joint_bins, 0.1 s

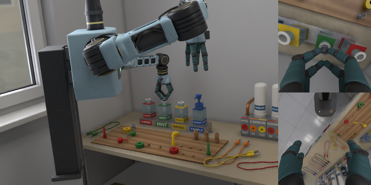R joints 109 21 -88 98 109 -96 -12, 411 -17 1256, 0 0 -100, 0 100 0, 112, tips 19 -66 131, 19 66 131, -19 66 131, -19 -66 131. L joints 2 63 7 66 59 -84 -50, 375 645 972, 3 6 -100, -90 43 0, 14, tips 19 15 130, 19 -15 130, -19 -7 128, -19 5 128. Torso joints 857. Base. Camera 112 -1282 1482, 6 97 -24, 99 -8 -8

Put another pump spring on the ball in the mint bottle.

128 128 128 128 128 128 128 255 128 128 128 128 128 128 128 128 128 128 128 128 128 128 128 128 129 128 128 0 128 128 128 128 128 128 128 128 128 128 128 128 128 128 128 128
